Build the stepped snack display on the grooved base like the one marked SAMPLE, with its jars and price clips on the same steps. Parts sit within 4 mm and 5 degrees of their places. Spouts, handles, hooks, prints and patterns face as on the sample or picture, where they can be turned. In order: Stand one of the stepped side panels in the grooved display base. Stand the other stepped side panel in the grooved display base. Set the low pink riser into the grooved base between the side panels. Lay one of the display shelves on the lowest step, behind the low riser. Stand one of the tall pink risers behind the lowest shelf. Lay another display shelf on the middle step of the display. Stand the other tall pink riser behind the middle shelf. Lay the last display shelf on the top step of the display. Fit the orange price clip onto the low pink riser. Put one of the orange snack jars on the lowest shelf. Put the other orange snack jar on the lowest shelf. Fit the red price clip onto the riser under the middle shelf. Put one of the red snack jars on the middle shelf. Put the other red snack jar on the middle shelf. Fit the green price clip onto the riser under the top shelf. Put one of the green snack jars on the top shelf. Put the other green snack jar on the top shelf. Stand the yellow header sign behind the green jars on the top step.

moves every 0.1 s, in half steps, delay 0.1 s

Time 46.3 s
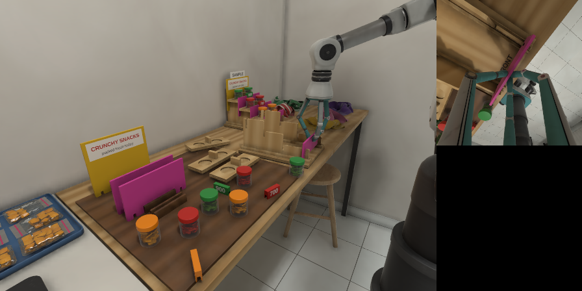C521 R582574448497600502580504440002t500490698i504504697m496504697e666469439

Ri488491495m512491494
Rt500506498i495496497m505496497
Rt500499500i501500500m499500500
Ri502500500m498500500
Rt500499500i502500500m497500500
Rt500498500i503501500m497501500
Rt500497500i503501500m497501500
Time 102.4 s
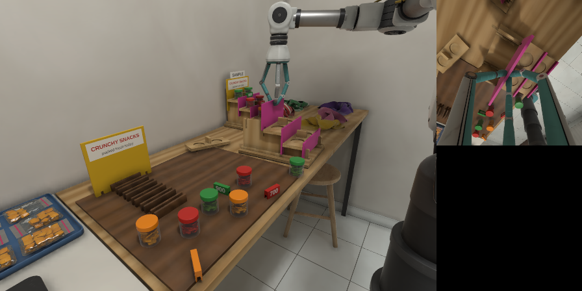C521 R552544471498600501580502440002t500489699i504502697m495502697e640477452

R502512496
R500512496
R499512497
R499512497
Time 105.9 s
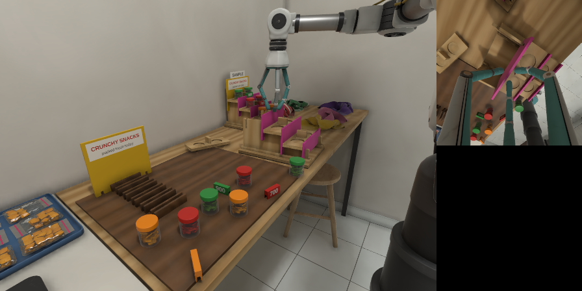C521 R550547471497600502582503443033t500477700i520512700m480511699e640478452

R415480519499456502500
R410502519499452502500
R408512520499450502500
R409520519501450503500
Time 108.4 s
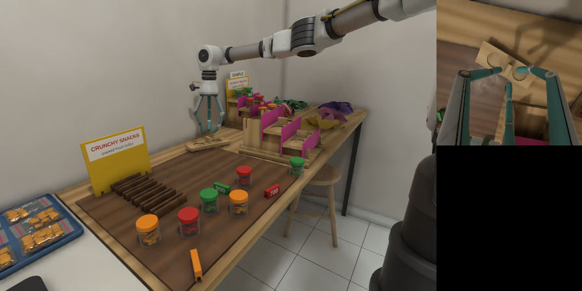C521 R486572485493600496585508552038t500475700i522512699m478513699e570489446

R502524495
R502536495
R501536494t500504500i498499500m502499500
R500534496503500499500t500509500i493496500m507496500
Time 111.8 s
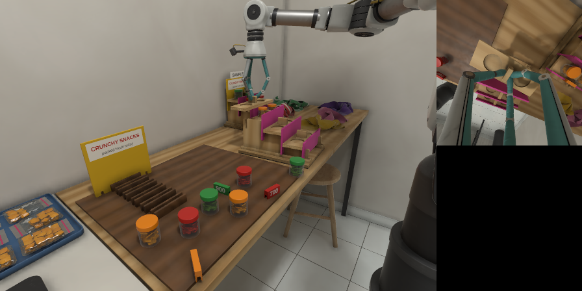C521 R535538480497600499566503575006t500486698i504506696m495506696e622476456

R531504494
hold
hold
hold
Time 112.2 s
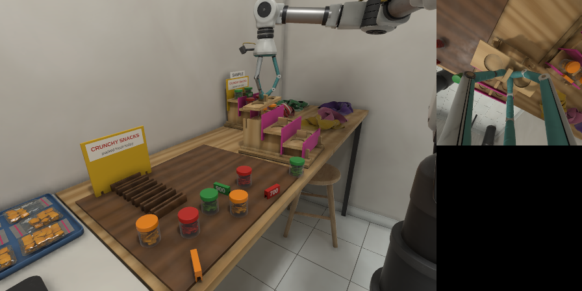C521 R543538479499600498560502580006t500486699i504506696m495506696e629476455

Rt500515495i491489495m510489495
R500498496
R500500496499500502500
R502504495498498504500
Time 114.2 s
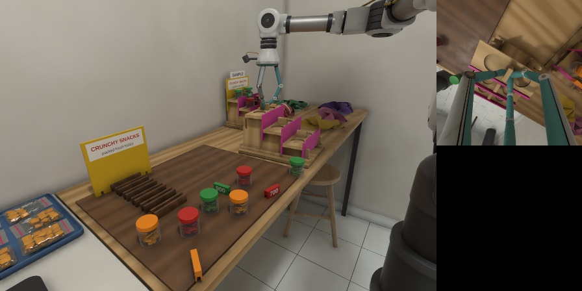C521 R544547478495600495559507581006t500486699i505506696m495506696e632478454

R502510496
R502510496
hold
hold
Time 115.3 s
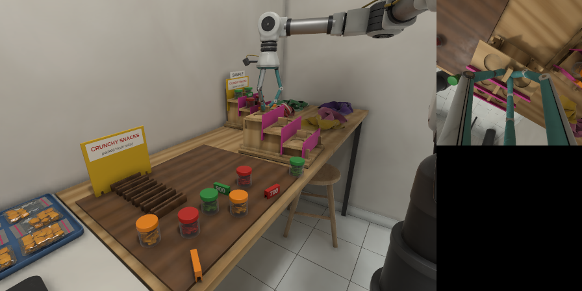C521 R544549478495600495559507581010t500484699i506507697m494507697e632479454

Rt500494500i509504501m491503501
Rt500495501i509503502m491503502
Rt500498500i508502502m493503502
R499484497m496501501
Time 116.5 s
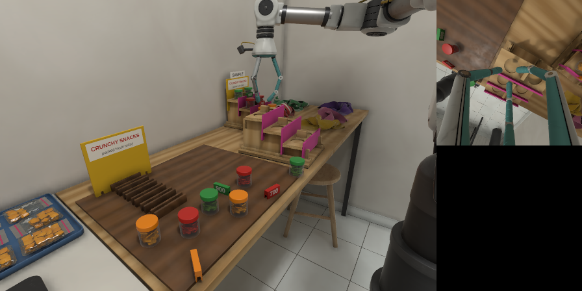C521 R537539464496600496563506577037t500475699i522512700m479512700e628477455

R435518366500514500500
R435520366498514499500e426518504
R434520368498516499500e420520502
R434520368500516500500
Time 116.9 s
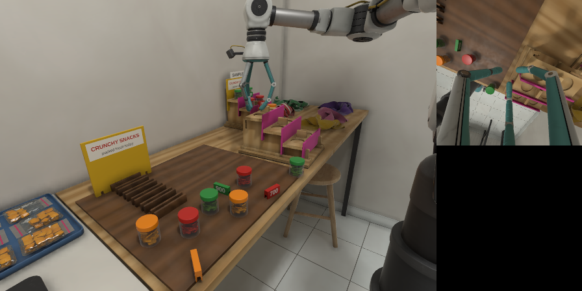C521 R527542443496600496569505572037t500475699i522513700m479512700e617481456

R434520368500516500500
R435520366500514500500
R434520368500514500500
R434520368500514500500
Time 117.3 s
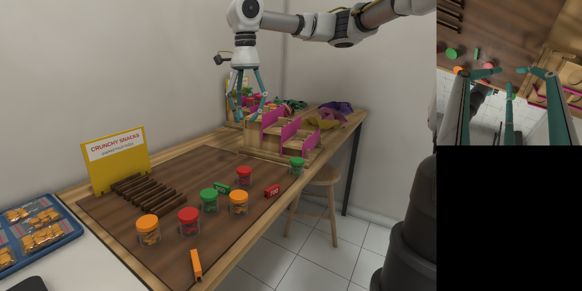C521 R516545422496600497575505565037t500475699i522513700m479512700e601485455

R434520368501514498500
R436520369501516498500
R436520369500516500500
R434520368500516500500
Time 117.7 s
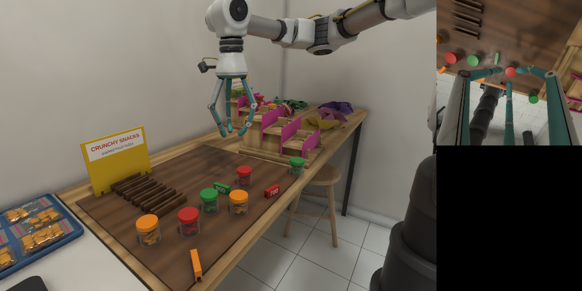C521 R506549401497600497580504559037t500475699i522513700m479512700e581489450

R435520366500514500500
R434520368500514500500
R434520368500514500500
R436520369500514500500
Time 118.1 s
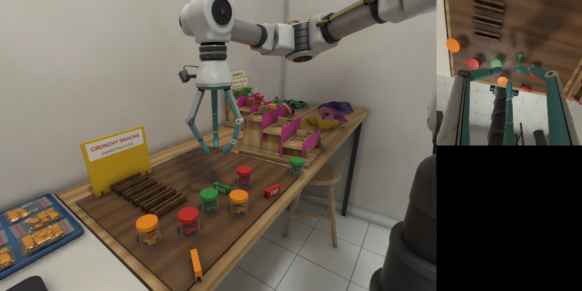C521 R495553381497600498585503552037t500475699i522513700m479512700e562493440

R437520367500514500500
R437520367500516500500
R434520368502516501500
R434520368502516501500
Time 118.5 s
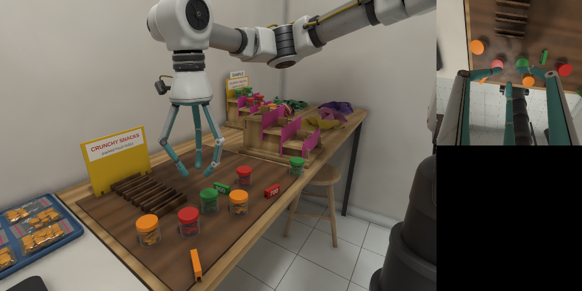C521 R485556360498600498589503545037t500475699i522513700m479512700e545496426

R434520368502514501500
R436520369500514500500
R436520369499514502500
R436522369499514502500
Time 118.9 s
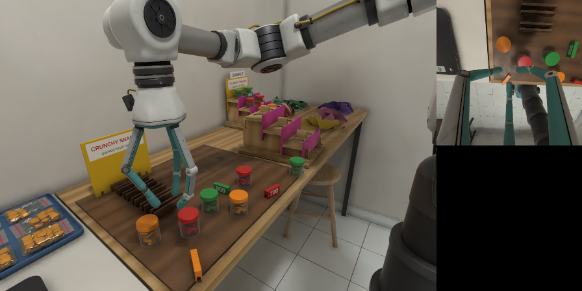C521 R474560339499600499593502537037t500475699i522513700m479512700e531497408

R437526371499514502500
R445532388502512501500
R459538414501510503500
R475534447
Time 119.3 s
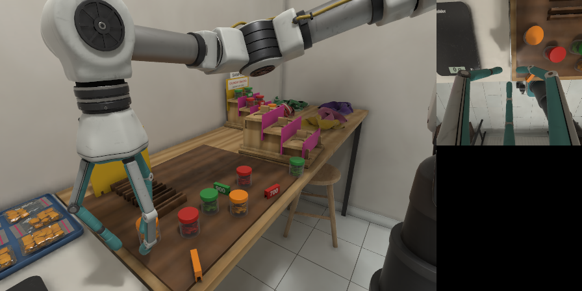C521 R464564319499600499595501530037t500475699i522513700m479512700e522497387

R487522475499504502500
hold
hold
hold
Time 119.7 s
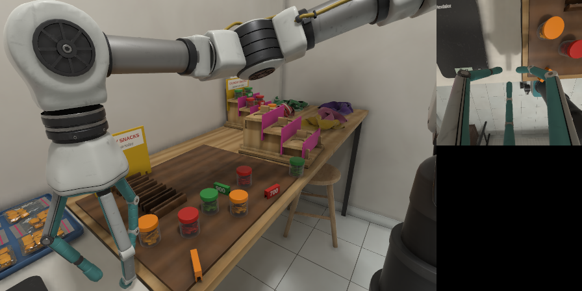C521 R460569312498600500596502527037t500475699i522513700m479512700e520498380

R503498499
hold
hold
R504500502
R505500502
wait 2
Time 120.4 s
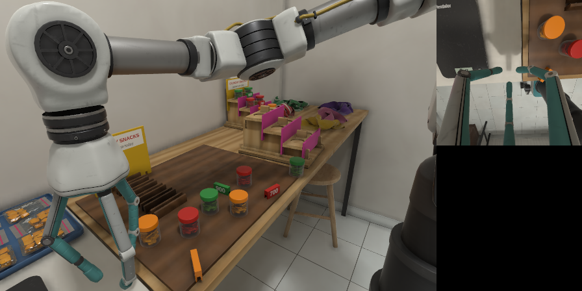C521 R461569312498600499596502527037t500475699i522513700m479512700e520498380

hold
hold
B499496500
B495485500
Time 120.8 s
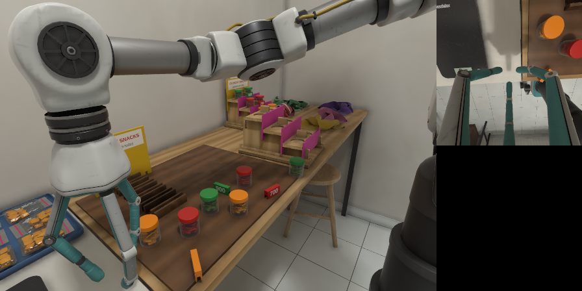C521 R461569312498600499596502527037t500475699i522513700m479512700e521498380

B490469500
B486455501
B484447501
B484447500
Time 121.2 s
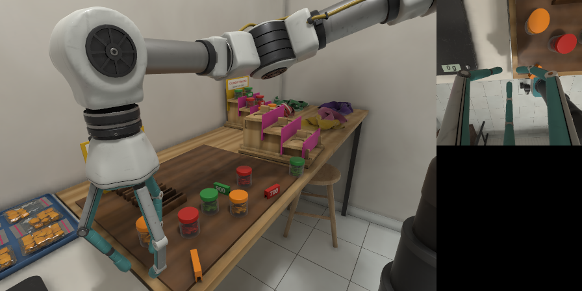C521 R472569319499600500596501527037t500475699i522513700m479512700e530498387

B485454500
B489467500
B494484500
hold
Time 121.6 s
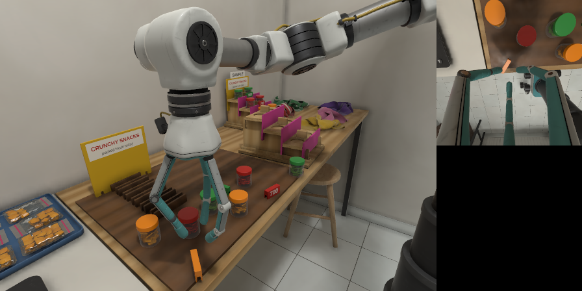C521 R490568331498600499596503527037t500475699i522513700m479512700e547498398

hold
hold
hold
hold
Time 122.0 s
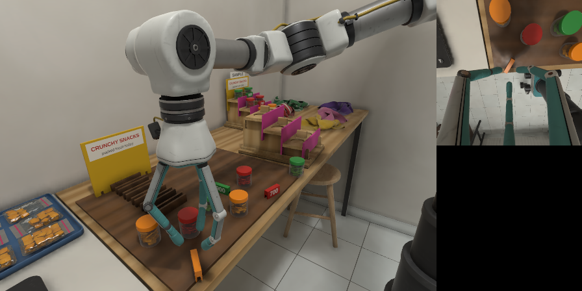C521 R487569328499600500596501527037t500475699i522513700m479512700e547498395

hold
hold
hold
hold
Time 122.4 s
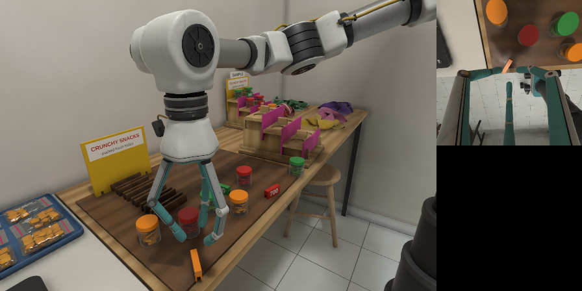C521 R488569330498600499596502527037t500475699i522513700m479512700e548498398

hold
R499512497 B500500500
R499524497
R500532496
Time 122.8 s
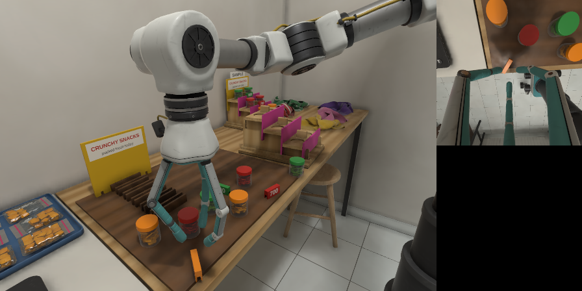C521 R488570330498600499596502527037t500475699i522513700m479512700e548498398

R500532496
R500522496
hold
hold
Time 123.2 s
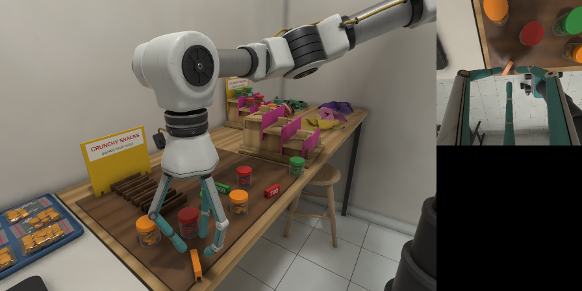C521 R488575329498600499596502527037t500475699i522513700m479512700e548500396

hold
hold
R500514500
R500528500
R500540500
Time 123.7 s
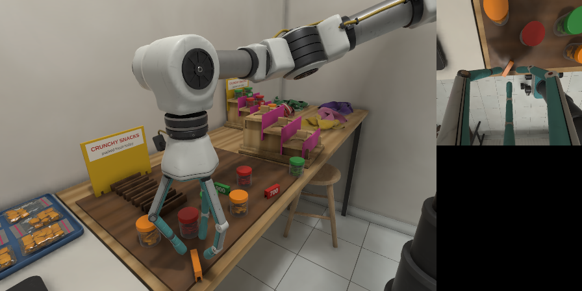C521 R488576329498600499596502527037t500475699i522513700m479512700e548501396

R501540498t500503500i497498500m503498500
R501536498t500508500i492496500m507496500
R501532498t500503500i499499500m501499500
R501522498t500505499i493496498m507496498
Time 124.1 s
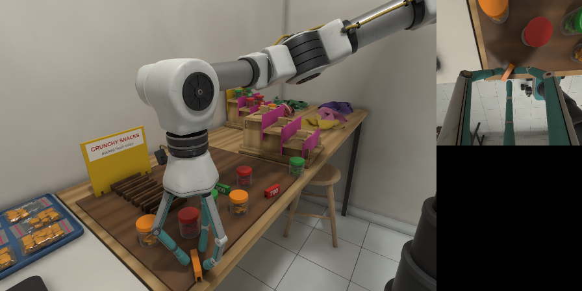C521 R487582329498600499596502527026t500480699i517510700m483510700e549503395

Rt500502500i498498500m502499500
R500502500t500504500i496498500m504498500
Rt500503501i497498501m503499501
Rt500504500i496498500m504498500
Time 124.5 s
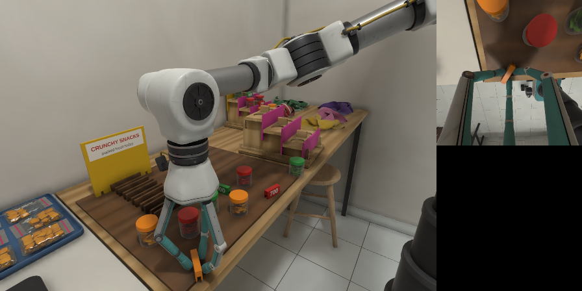C521 R487585329498600499596502527019t500484699i514508699m486508699e550505394

Rt500501500i496497500m504497500
Ri500500499m504497500
Ri501500500m504497500
Rm505496500
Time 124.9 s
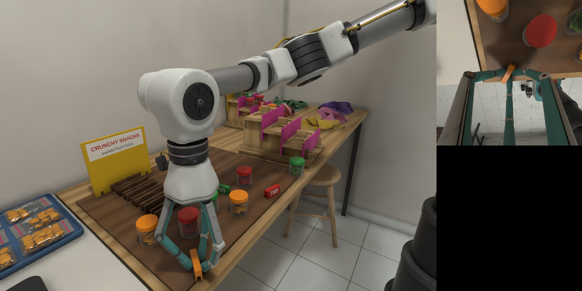C521 R487585329498600499596502527015t500484700i511507699m490506700e550505394

Rt500500499m505496499
Rm502498499
Rt500509498i492495497m508494496
Rt500515495i484491493m516490492
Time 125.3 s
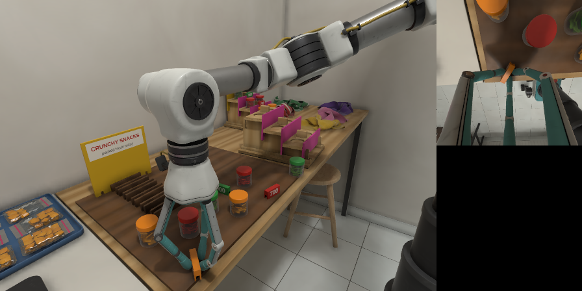C521 R487585329498600499596502527014t500483699i512507700m493505700e550505394

Rt500518494i480488491m521486489
Rt500518494i486490494m517485491
Rt500517494
Rm515484491
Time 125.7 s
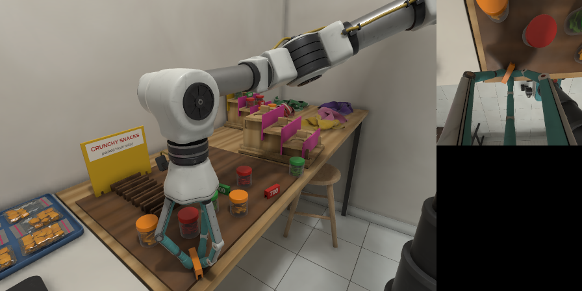C521 R487585329498600499596502527006t500486699i506505698m497505698e550505394

Ri487490494
hold
Rm514483491
R503486499
R504464502
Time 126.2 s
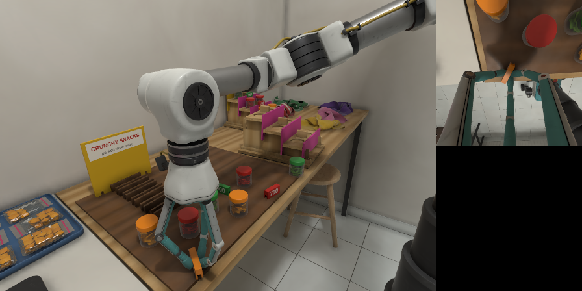C521 R487585329498600499596502527006t500486699i506505698m497505698e550505394

R508440512502496501500
R516420529502488501500i488489494m513482491
R527418553500476500500
R538424578500466500500
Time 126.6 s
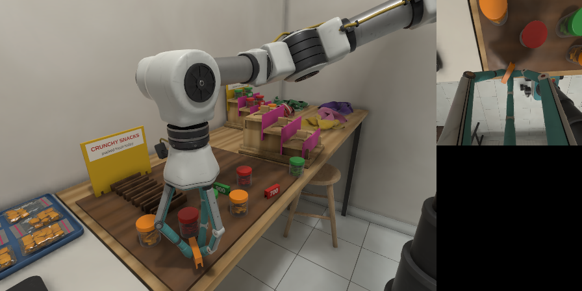C521 R488578331498600500596502529006t500485699i506505698m497505698e549501398

R545442596501456498500e530482605
R551460606501452498500i489490495m513481492
R554474609501450498500
R555482608501450498500
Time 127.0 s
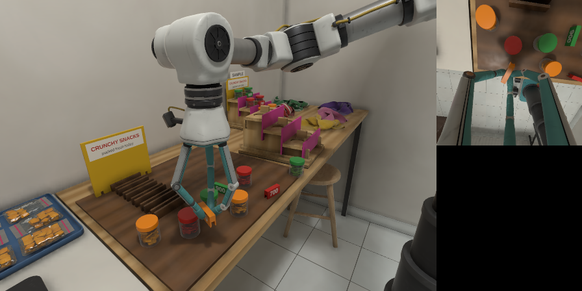C521 R494567344498600499587502549006t500485699i506504698m497505698e553498414

R557488608501450498500
R558490607501450498500i489491495m512481492
R559492605501450498500
R559492603501450498500
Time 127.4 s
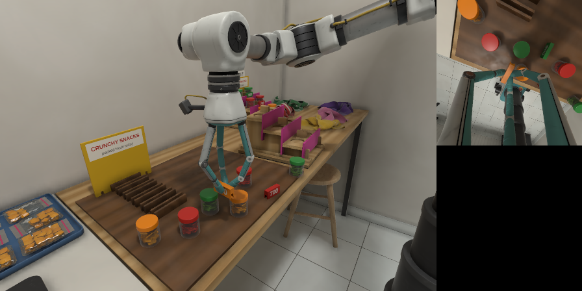C521 R503565362498600499570502571006t500485699i506504698m497504699e561496431

R560492601501450498500i490491495m512480491
R563490600501450498500
R565492599501450498500
R567492595501450498500t500519493i491491495m511480491
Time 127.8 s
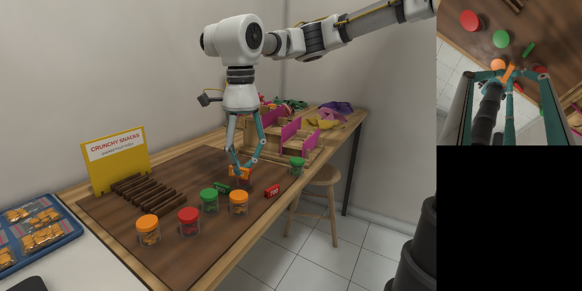C521 R512564379498600499548502588006t500485699i506504698m496504699e573493446

R570492594501450498500
R571490593501450498500
R574490590501450498500i492492496
R575490588501450498500
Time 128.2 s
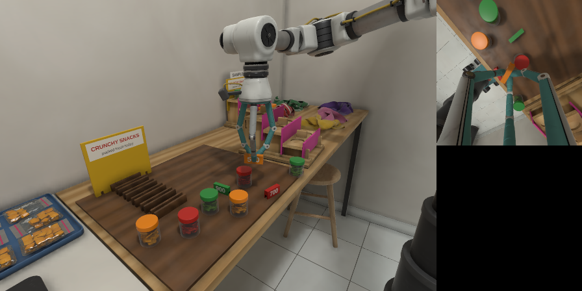C521 R523563395499600499522501598006t500484699i506504698m496504699e588490458

R577492587501450498500
R580490586501450498500
R584490583501450498500
R584490581501450498500
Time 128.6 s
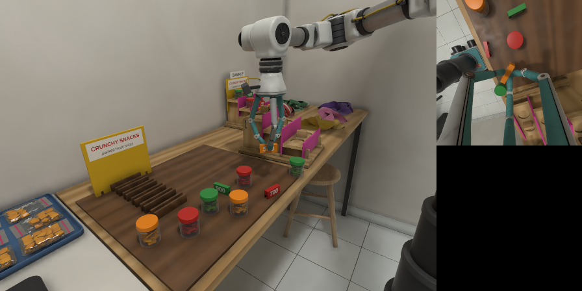C521 R535562410500600499494501600006t500484699i506504698m496504699e604486467

R585492579501450498500i493491496
R587492580501450498500
R590492577501450498500
R593490576501450498500
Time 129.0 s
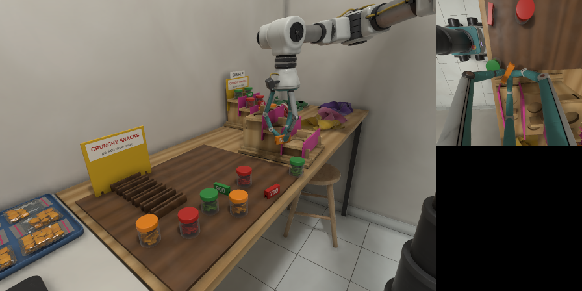C521 R549561423500600499467501594006t500484699i506504698m496504699e623483472

R593490576499450497500
R594490574498450499500
R594492574498450499500
R595496573500450500500
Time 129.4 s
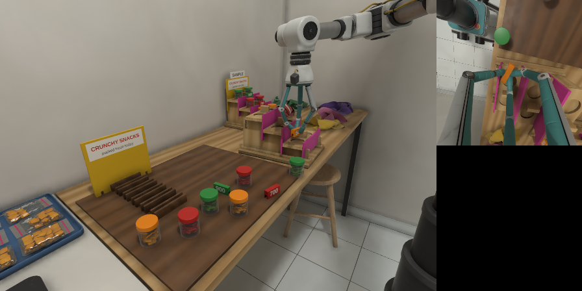C521 R564559436501600499442502582006t500484699i506504698m497504699e643479474

R585506564501454498500i494491497m511481492
R566520549501464498500
R542524529501476498500
R520518513
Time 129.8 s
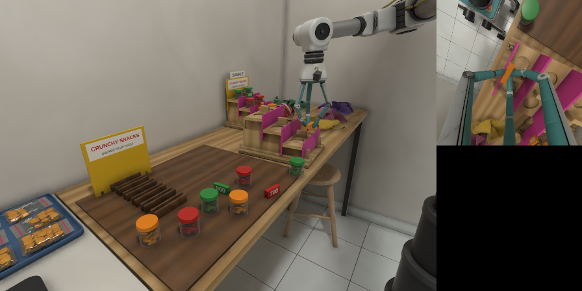C521 R578560448501600499423502564006t500484699i507504698m497504699e661476471

R507506503
hold
hold
hold
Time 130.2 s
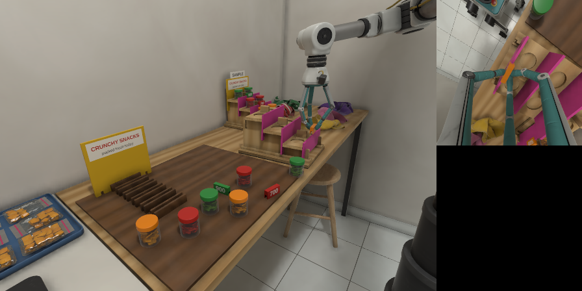C521 R581563450502600499420502560006t500484699i507504698m497504699e664476470

hold
Rt499520493
R498496495
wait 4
R499500497499502502500
R500504500499504502500
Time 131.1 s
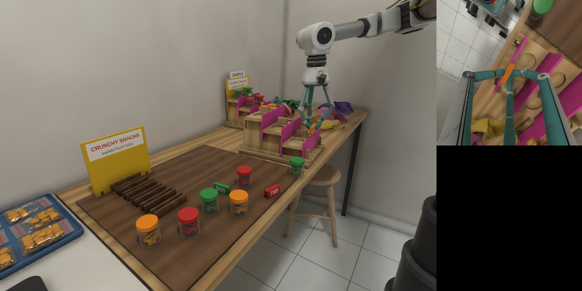C521 R580562449502600499420502560006t500484699i507504698m497504699e664476470

R500508500497506501500
R502510501497506501500
R502512501497506501500t499520492i495490497m511482492
R502512501499506502500
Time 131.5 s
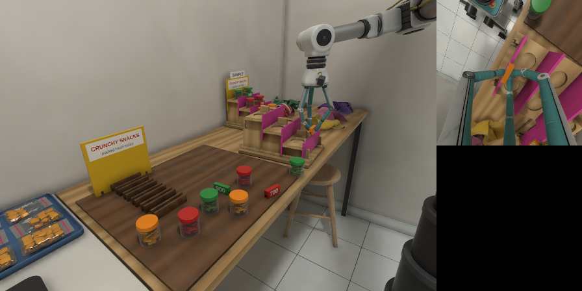C521 R580564450501600498422502562006t500484699i507504698m497504699e664477470

R500510500
R499510497
R499510497
R500512496
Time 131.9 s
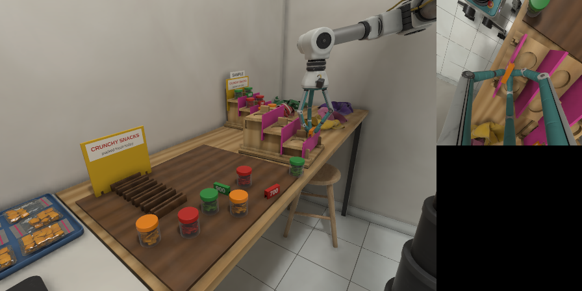C521 R580566450501600497423502564006t500484698i507503698m497504699e665477470

R501512498
R501514498
R501512498
hold
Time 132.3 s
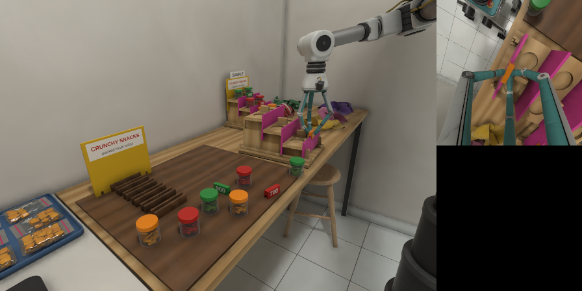C521 R580568450501600497423502564006t500484698i507503698m497504699e665478470

hold
hold
R502504496t499522492i491489495m513480491
R502508496t499524491i489487494m514479490
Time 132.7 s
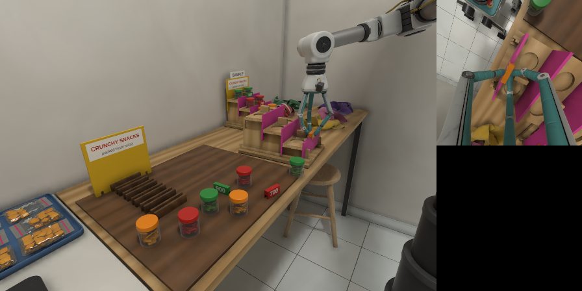C521 R580569450500600497423502564006t500484698i507503698m497504699e665478470

R502512496m514478489
R503514499
R503514499
R503512499i490488495m513478490
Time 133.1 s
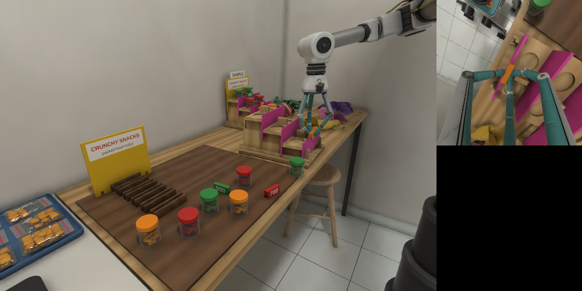C521 R580569450500600497423502564005t500484698i507503698m498503698e665478470

R503506497
R503500497
R503494497
R501488498
R501488498
